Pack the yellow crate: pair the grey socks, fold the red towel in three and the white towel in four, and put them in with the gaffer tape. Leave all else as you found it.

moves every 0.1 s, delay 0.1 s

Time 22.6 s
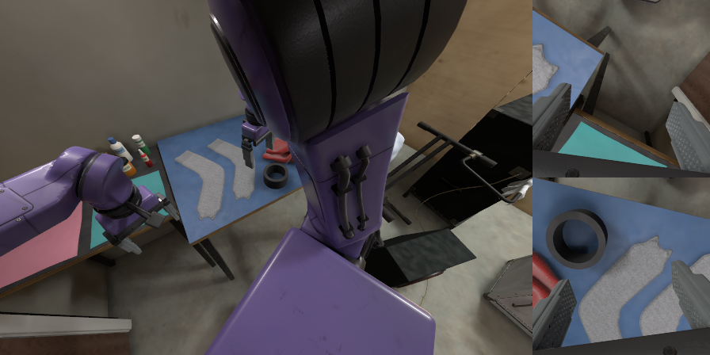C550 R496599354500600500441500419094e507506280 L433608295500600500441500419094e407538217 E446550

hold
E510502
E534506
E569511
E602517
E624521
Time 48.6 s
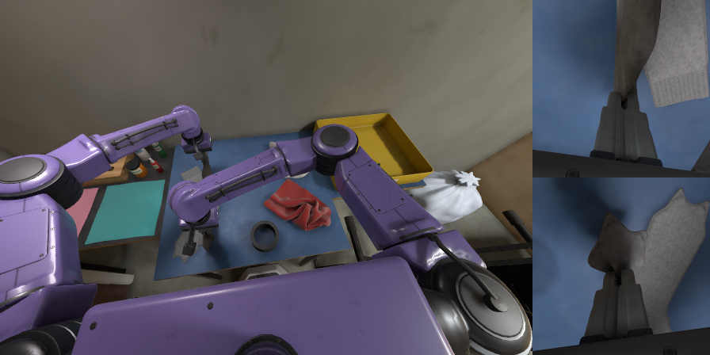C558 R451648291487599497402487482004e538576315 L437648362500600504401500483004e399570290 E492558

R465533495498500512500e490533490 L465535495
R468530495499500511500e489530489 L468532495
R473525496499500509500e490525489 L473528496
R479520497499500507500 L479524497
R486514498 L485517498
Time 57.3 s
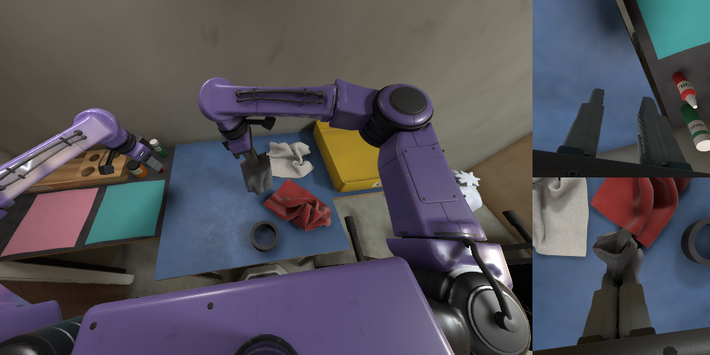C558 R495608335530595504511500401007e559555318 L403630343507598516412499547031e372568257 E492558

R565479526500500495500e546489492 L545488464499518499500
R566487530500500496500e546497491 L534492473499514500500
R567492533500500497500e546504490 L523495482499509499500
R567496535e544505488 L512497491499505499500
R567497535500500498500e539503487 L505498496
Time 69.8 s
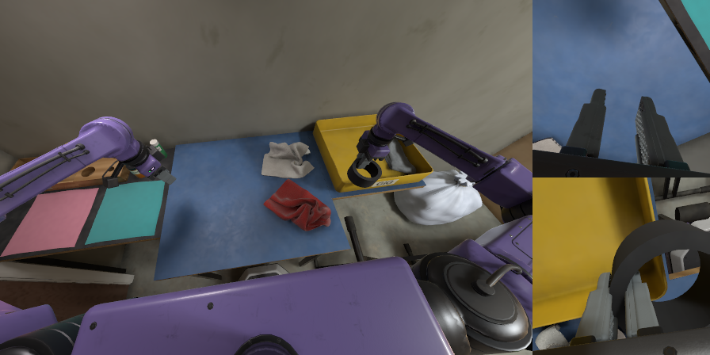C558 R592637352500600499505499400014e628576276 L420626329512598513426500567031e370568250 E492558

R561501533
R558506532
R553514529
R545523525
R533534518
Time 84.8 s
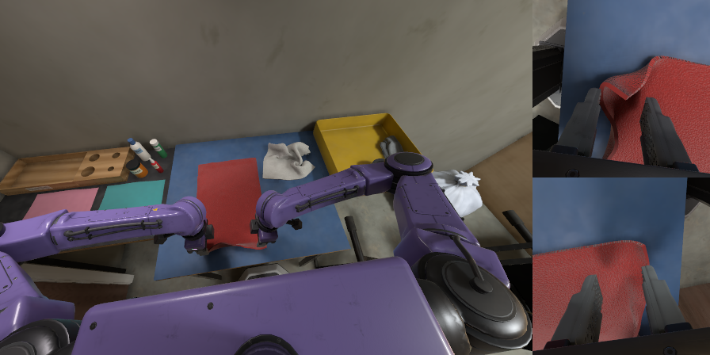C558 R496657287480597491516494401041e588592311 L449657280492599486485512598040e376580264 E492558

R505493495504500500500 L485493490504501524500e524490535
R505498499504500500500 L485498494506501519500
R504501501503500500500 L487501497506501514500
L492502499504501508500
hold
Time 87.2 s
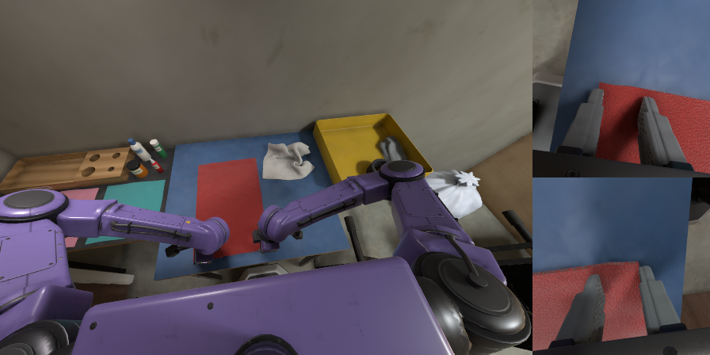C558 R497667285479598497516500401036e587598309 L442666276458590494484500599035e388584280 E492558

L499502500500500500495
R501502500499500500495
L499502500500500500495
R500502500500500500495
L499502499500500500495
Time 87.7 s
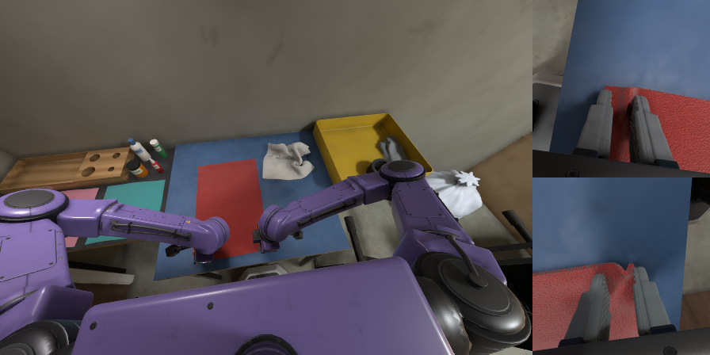C558 R497667285479598497516500401026e588598309 L442666276458590494484500599021e388583280 E492558

R500502500500500500495
L499502499499500500495
R500502500500500499495
L500502500499499500497
R500502500499500500497
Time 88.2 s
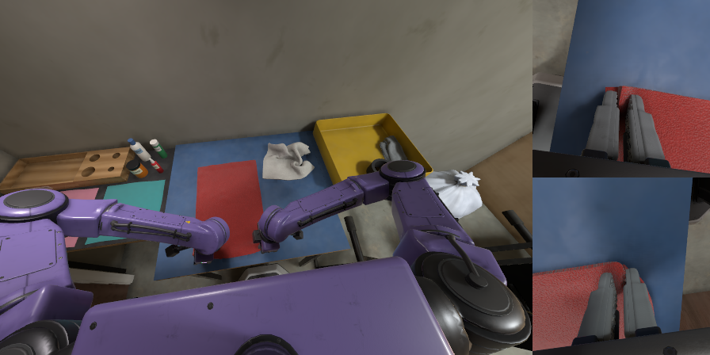C558 R497667285479598497516500401012e587598309 L442666276458590493484500599012e388583280 E492558

R500502500499500500500 L499502500500500499497
R500502500499500500497
L499502499500500500500
hold
L499502499500500500497
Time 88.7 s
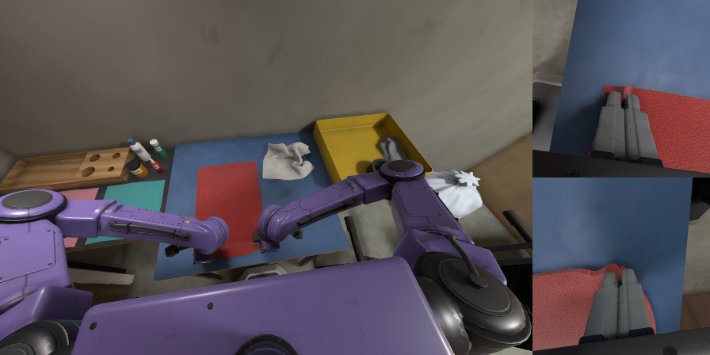C558 R497667285480598497516500401005e587598309 L442666276458591493484500599004e388583280 E492558

R500503499500500500497
hold
L500502499499500500505
R500503499500500500505
hold
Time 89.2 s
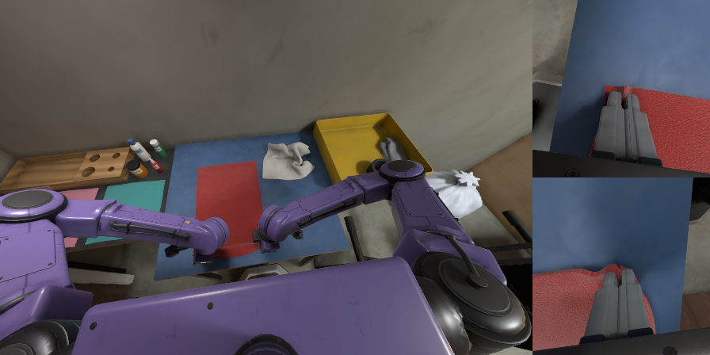C558 R497667285479598497516500401004e587598309 L442666276458591494484500599004e388583280 E492558

hold
hold
R500499502499500499500 L499498501500499499500
R499494504498500499500 L499493504499499498500
R498485510497500499500 L498485510498499495500
R497476515496499500500e503485504 L497478516497499493500
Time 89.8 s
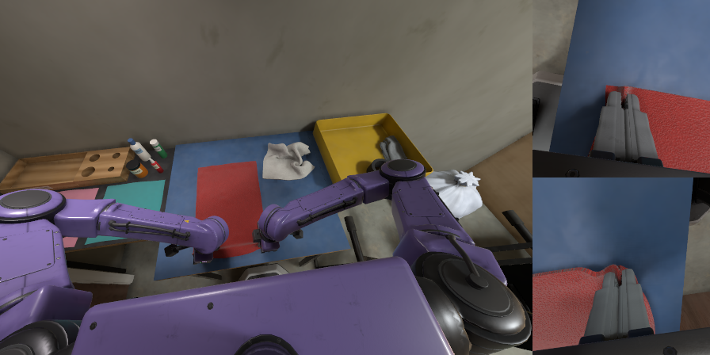C558 R497666285480598496516499401005e587597310 L442665277459591493483500599004e387583279 E492558

R497469523494499499500e503480505 L496470523496498490500e476484476
R496465530492498499500e502480505 L495467529495497487500
R494465537491498498500 L494467536494497484500
R493470540490498498500 L493471540493498482500
R493481542490498498500e491490506 L493481543493498480500
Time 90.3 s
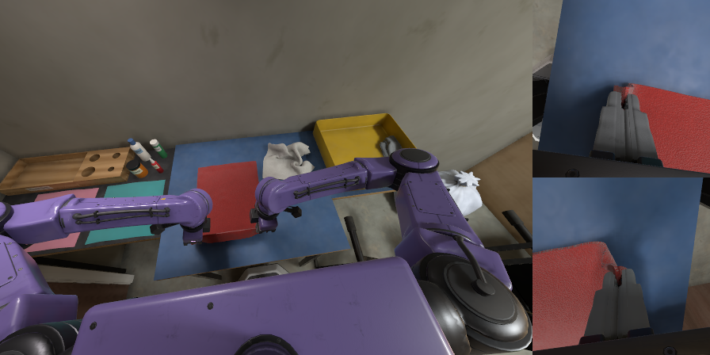C558 R495653296482597486518490402005e588589312 L440652287475596485481510598004e378576269 E492558

R493493542489498499500 L493493543493498480500
R493508541489498499500 L494508542493498480500
R494519541490498498500 L494519541493499481500e504515505
R494526538492498498500 L494527538493500483500e507520509
R495528534493498499500 L494529534494500485500
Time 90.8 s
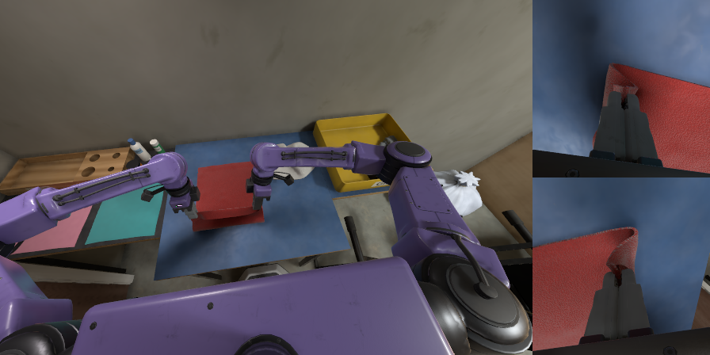C558 R492651315485594470521473406005e582587315 L438650306505596474484527595004e376576265 E492558

R496526527494499499500 L495527528496501487500
R497523521495499499500e479515500 L497524521497501490500
R498518515 L498518514498501493500
R499512510498499500500 L499513509499500496500
R500507505
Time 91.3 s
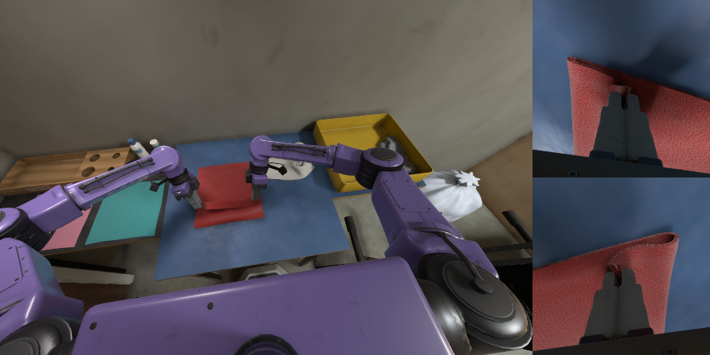C558 R490661327487591460523463410005e572594315 L436661319523591466491536593004e380584270 E492558

L500503501500500499500
hold
hold
hold
R500499501501500499520 L500500501500500501520
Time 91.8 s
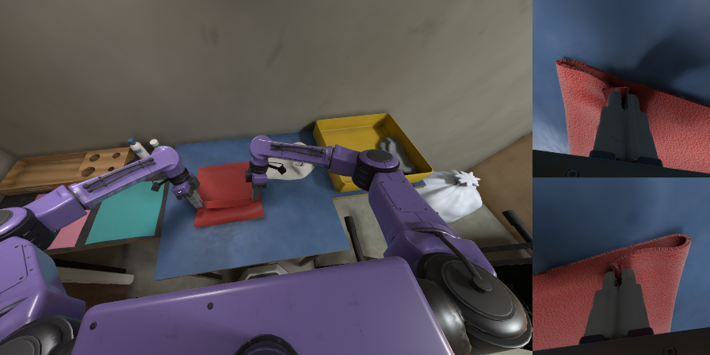C558 R490663328487590459523463410005e571595315 L436663320525591467492536593004e381585271 E492558

R500497502503500499500 L499498502502500502500
R499493505509500499500 L499493506507501504500
R499489510515499498505 L499488510513501506505
R498483517521499498500e505484504 L498483517519501509500
R496479525523499498507e503483504 L497480525522501510507
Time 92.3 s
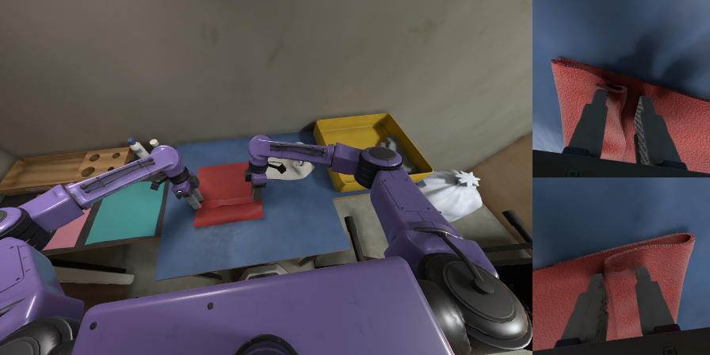C558 R490661330489594468523471407030e572592315 L435661322521594473491529595029e380583269 E492558

R494479536521501500500e501486503 L495479535520500508500
R493480545516502503504e497489503 L495481545516499504505
R492483555509504506500e492496502 L494484554510497499500
R491487560503505508500e486502501 L494488560505496495500
R491495560500505508500 L494495560502496493500
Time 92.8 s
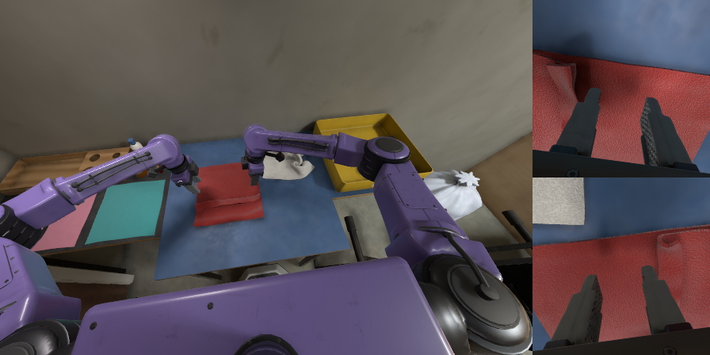C558 R487652347487599496521498402041e571586318 L433652339512599500489501599041e380580271 E492558

R492502555499504508500 L494503555501497494500e526509528
R493510545500503506500 L495511545501498496500e526514524
R494515535 L496515534
R496516524 L498516523501499499500
R497513515 L499513514
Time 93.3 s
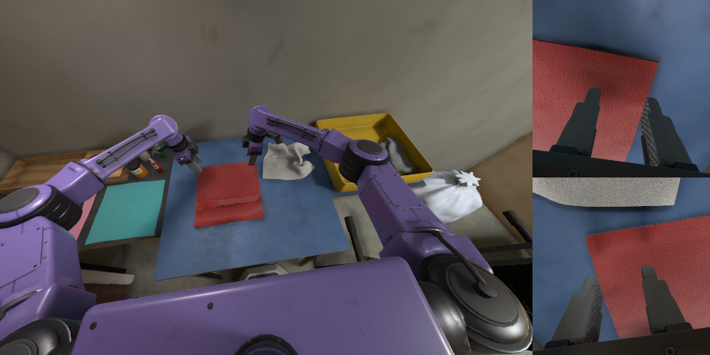C558 R484653369477597496516499401041e559589317 L431654361520598502485501599041e391584282 E492558

R499508507 L499509507
hold
hold
hold
R500498492500500500507 L502498492500500500506
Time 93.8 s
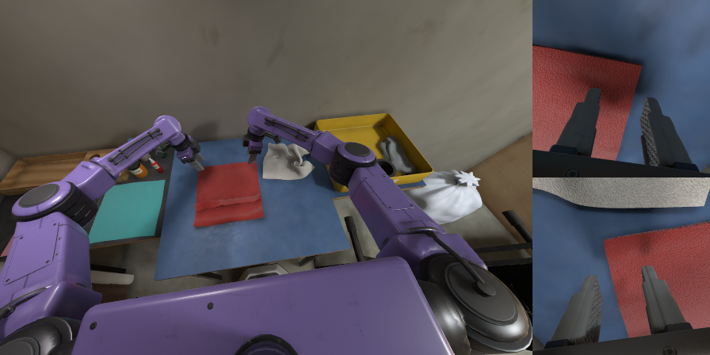C558 R483657374477597496515500401041e554590317 L430657365520598503484500599041e395586285 E492558

R500496483500500499514 L504496484500500501513
R500493468500501497500e526498501 L508493469500501502500
R501491454501501495506e530496501 L511490455499501503507
R501488440501500494500e531492501 L514487441499501505500
R502487431501500493500e528488501 L516486433499501505500
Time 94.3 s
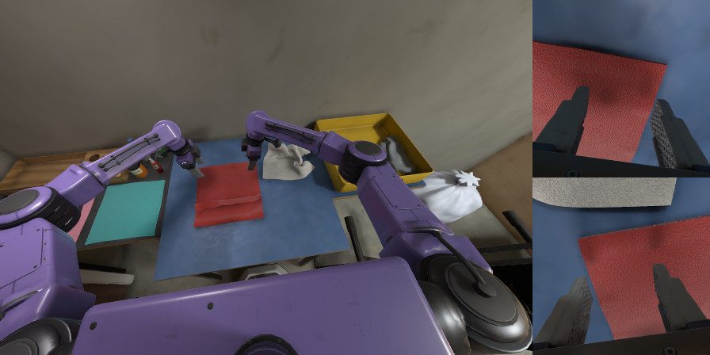C558 R483655364480598497514500401061e562589317 L433655356518598503485500599061e388583279 E492558

R502490430500500493500e520487501 L517489431499501505500
R502495435500500494500e512490501 L516494436498501505500
R501502449499500495500e504493501 L513502450
R501508463499500496500 L509508464498500503500
R500512479 L505512480
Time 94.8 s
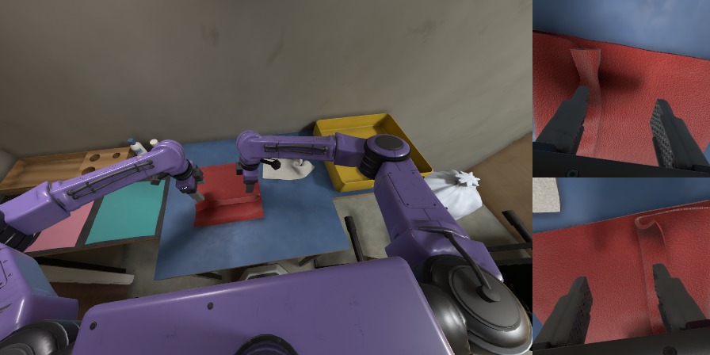C558 R484651336489599500514501401061e571584318 L439651328510599502486499599061e378579267 E492558

R500513490e498507499 L502512490
R500509497e498507499 L500509497
Re500505499
L500501500
hold
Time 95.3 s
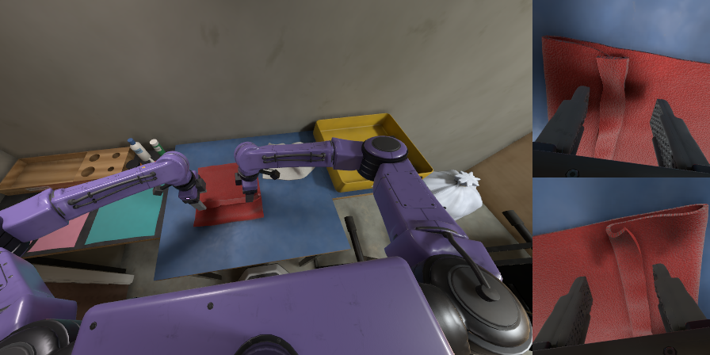C558 R484656330491600499514500401061e570586317 L441655322509600501486500599061e377580266 E492558

hold
R500501499502500500500 L500501500502500500500
R501502499504501500500 L500502499505500501500
R502505497508501501500 L500505498508500501500
R503507496511501501500 L501507497511499502500
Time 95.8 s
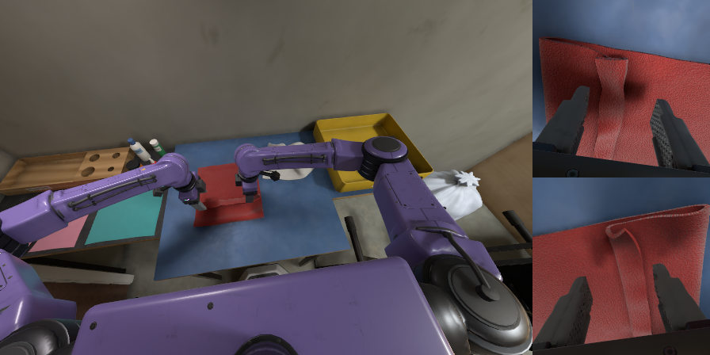C558 R484656330491600502514503401061e571586317 L441656322508600505486497599061e377580265 E492558

R503511496512501501500 L501511498512499502500
R503512498512501501500 L501513499512499502500e496508490
R502514501509501501500 L500514502509500501500e498509493
R500512506 L499512506e500507498
R499509511 L498509512502500500500e503505504
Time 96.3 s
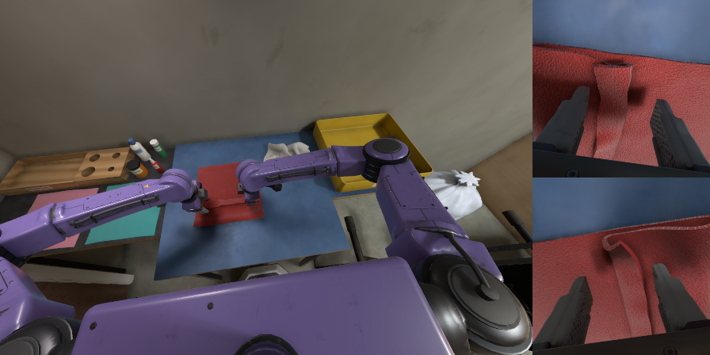C558 R485661329489598518512520403061e572587317 L441661322506598521485480597061e375583261 E492558

R498505516501500500500 L497505516e504503507
R498502517 L498501517
R498499516e497502500 L498499516
R498498512e497502500 L498499512
R499499508e499504499 L499499508
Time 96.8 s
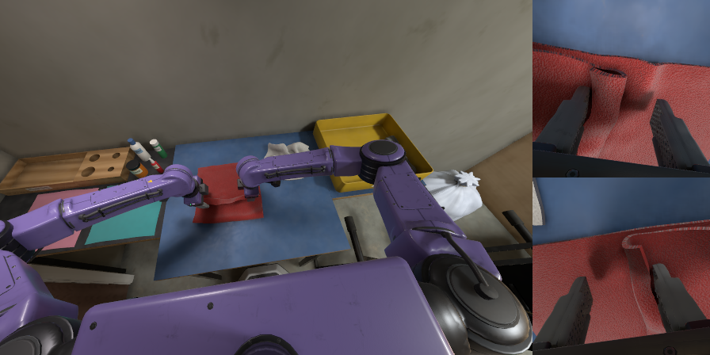C558 R484663336489597520512521403061e571588317 L440663329506598521485480597061e377584264 E492558

R499500504e500500500
L500499502
hold
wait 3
R500500503 L503500499
R500499507 L507500498
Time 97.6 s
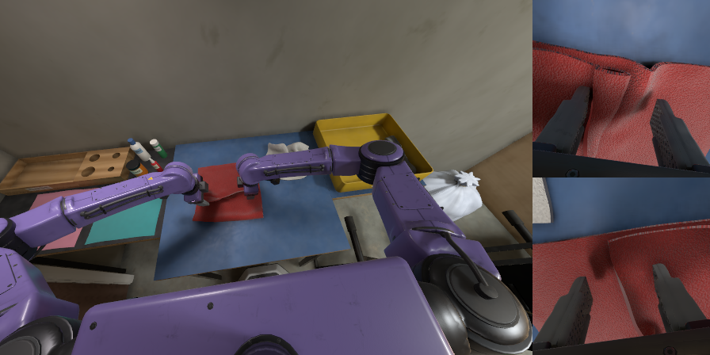C558 R484663337489597520512521403061e571589317 L440663330506597522485480597061e377584265 E492558

R499499513 L513499497
R498498519499500501500 L518499497501499500500
R498496525e496502500 L524499497
R498493529498499502495e497501500 L528500498
R500490532497499503500e498501500 L527500502
